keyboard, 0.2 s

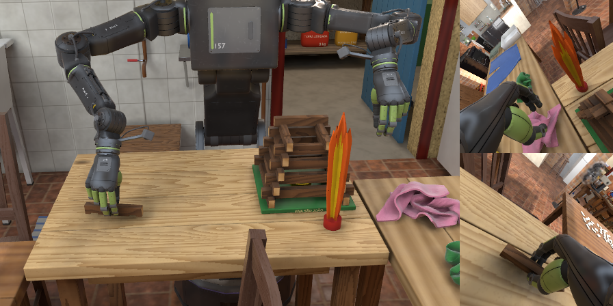R -304 700 1049, 0 100 2, -7 2 -100, 14, tips 15 32 124, 24 61 125, 6 61 125, -10 40 64, -21 39 58. L 371 512 1119, 0 100 1, -7 -1 100, 30, tips 15 -24 124, 24 -69 125, 6 -70 125, -10 -40 66, -22 -40 59. Base. Camera 733, 0 46 89, 100 1 0

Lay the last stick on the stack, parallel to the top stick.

R> d22 r31 w5 x14 thumb 0 2 -1 index 0 -3 0 middle 0 -3 -1 ring 0 1 -2 little 0 1 -2 L> x1
